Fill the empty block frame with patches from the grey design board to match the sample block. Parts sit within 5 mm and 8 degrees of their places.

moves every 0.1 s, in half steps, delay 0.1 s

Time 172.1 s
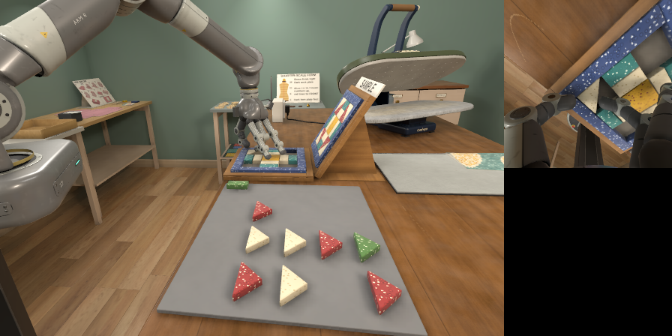C521 R495571492501600499560498420037t500468658i530623658m500528660r470623658e425456438

R500468485500496500500
R502480467500494500500
R504492449500490500500
R505498430500484500500t500501500
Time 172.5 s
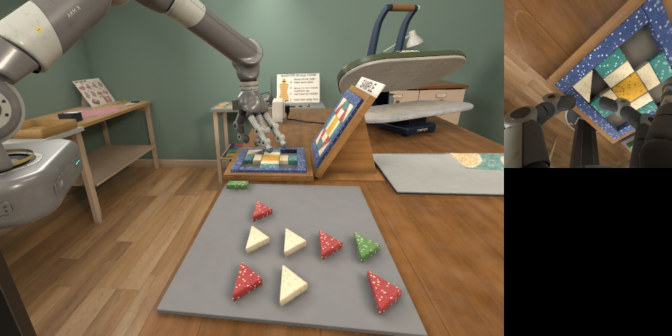C521 R496566485502600499564498423037t500468658i530624657m500528660r470624657e424451434

R506500416498480499500
R507500406497480501500
R506500401499480502500
R506500401500478500500
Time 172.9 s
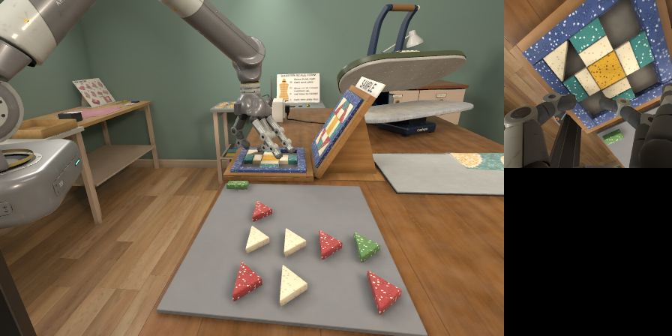C521 R497566465502600499575498434036t500469658i530624657m500528660r470624657e425443423

R504498401500478500500
R504498401499478502500
R506500401497478501500
R509500400498478499500
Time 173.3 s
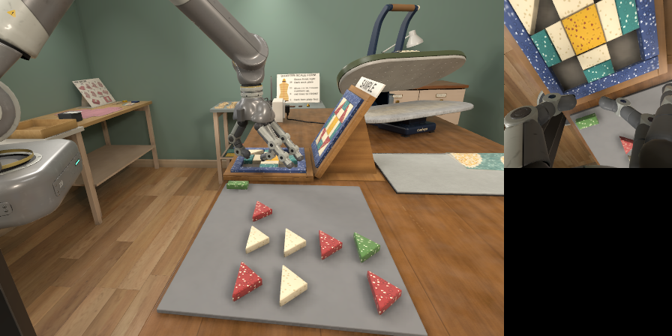C521 R498566443502600500586498448036t500469658i530624657m500529660r470624657e426436412

R506500401500478500500
R506500401499480502500
R506500401497480501500
R506504401498478499500
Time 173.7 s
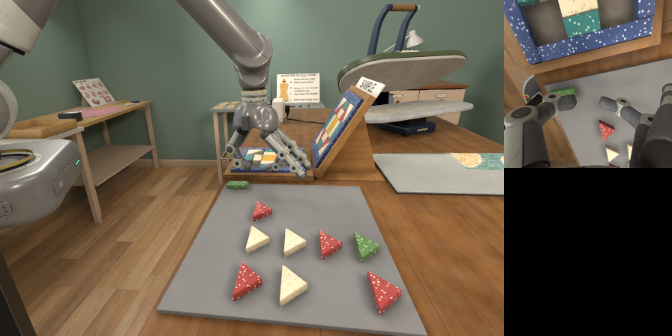C521 R500566421502600500593498463036t500469658i530624657m500529660r470624657e427432401

R506508401500478500500
R507514406499480502500
R506518416499482502500
R503518432500486500500
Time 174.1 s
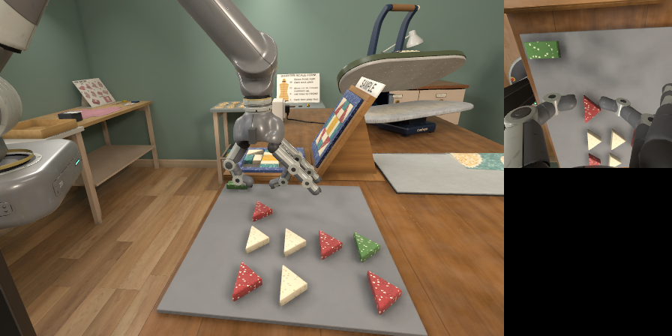C521 R501569401501600500598499479036t500469658i530624657m500529660r470624657e430431391

R504514449498490499500
R502508467498494499500
R502506482500496500500
R501502492
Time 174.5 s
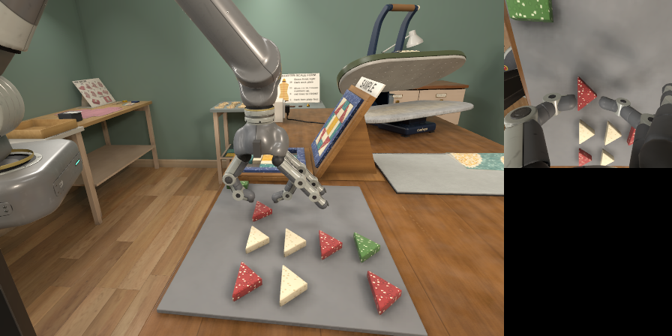C521 R501571393502600500599498485036t500469658i530624657m500529660r470624657e431431387

hold
hold
hold
hold
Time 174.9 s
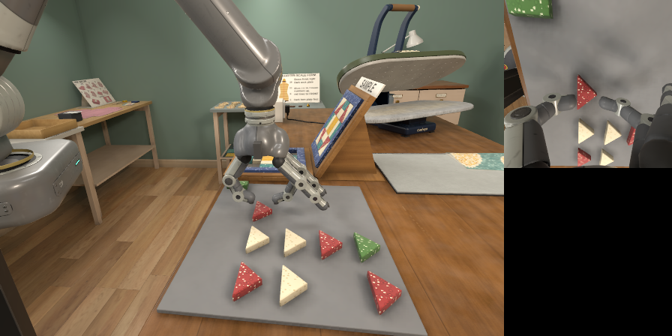C521 R501571392502600500599499485036t500469658i530624657m500529660r470624657e432431387

R500506500
R498514499
R498518499
R500516500
R500512500
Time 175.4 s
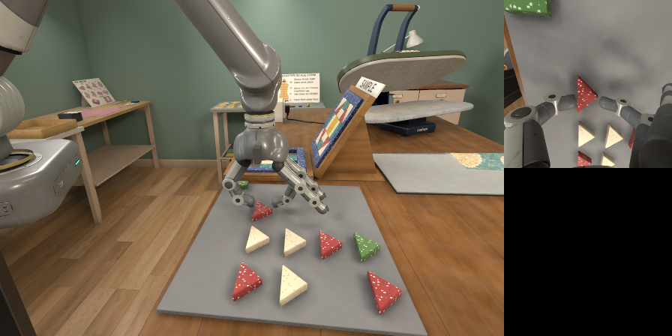C521 R501574392501600500599499485036t500469658i530624657m500529660r470624657e434432388

R500506500
hold
hold
Rt500505500m500495500
hold
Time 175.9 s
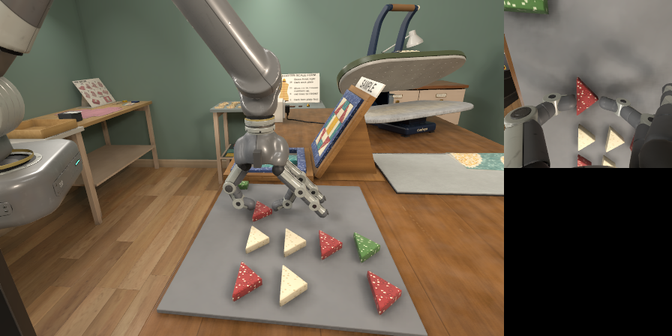C521 R501575392502600500599498485036t500469658i530624657m500528660r470624657e434433388

Rm500495500
Rt500499499m500499499
Rt500500499i500497502m500496498r500497502
Rt500501498i500493506m500495497r500494505
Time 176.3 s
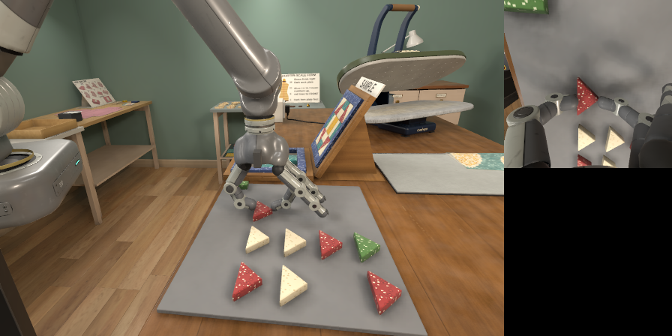C521 R501575392502600500599498485031t500472658i530624657m500526661r470624657e434433388

Rt500502499i500492506r500493506
R500498500t500503499i500492506m500496499r500492506
R500492500i500492506r500492506
R500484500i500493505r500493505
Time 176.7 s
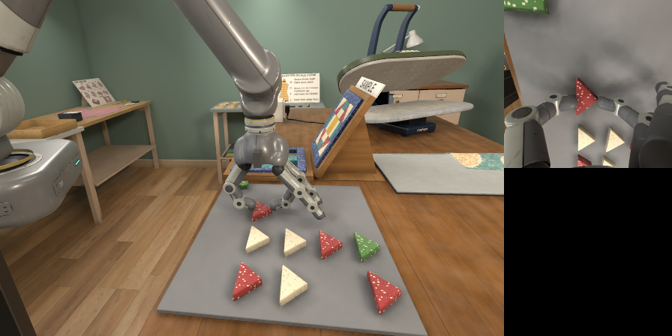C521 R501575392501600500599499485031t500471658i530615664m500525660r470616664e434432388

R499476502498498499500i500493504r500492505
R499466508498496499500i500494504
R498462525500492500500
R499462544500486500500
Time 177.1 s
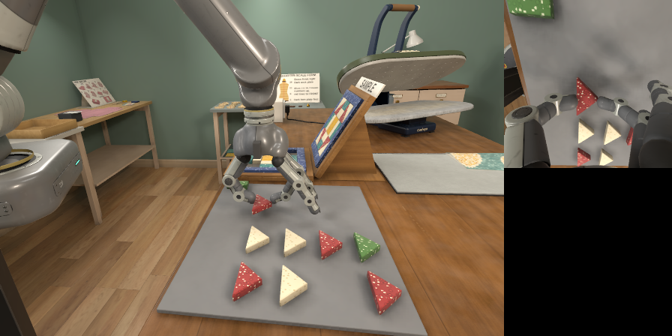C521 R501569394502600499599498487031t500471658i530607670m500525660r470607670e429430388

R498470565500480500500
R497484583500474500500r500499501
R497494596500470500500
R495498601500468500500
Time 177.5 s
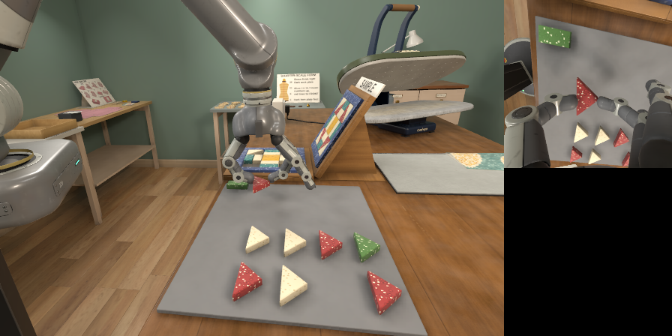C521 R501564409502600500600498504031t500471658i530606671m500525660r470606670e427429392

R494500605500466500500
R494500605500466500500
R496502606502466501500
R496506606502466501500
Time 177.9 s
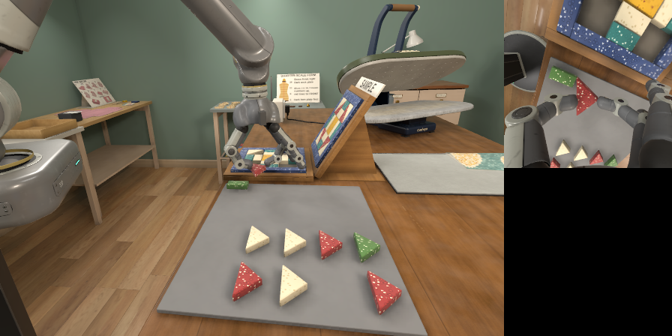C521 R499564432502600500595498530031t500471658i530606671m500525660r470606671e429433400

R495512601500468500500
R497516596501470498500
R497518581503474499500
R497516564503478499500
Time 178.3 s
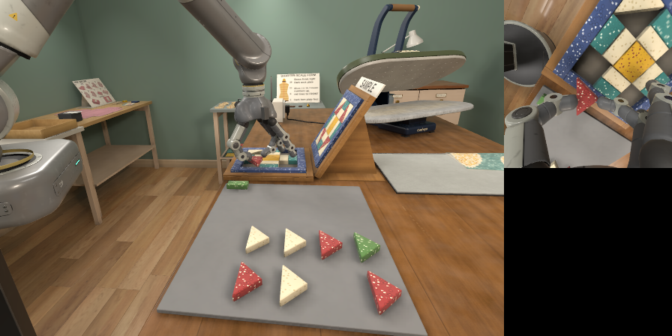C521 R499567454502600501586498552031t500471658i530606671m500525660r470606671e433439409

R498512546500486500500
R499508529500492500500
R500504513503496499500
R499500502503498499500
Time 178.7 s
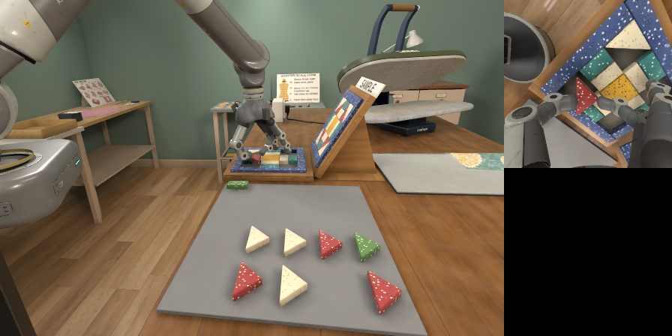C521 R498569464502600501580498560031t500471658i530606671m500525660r470606671e435442412

hold
hold
hold
hold
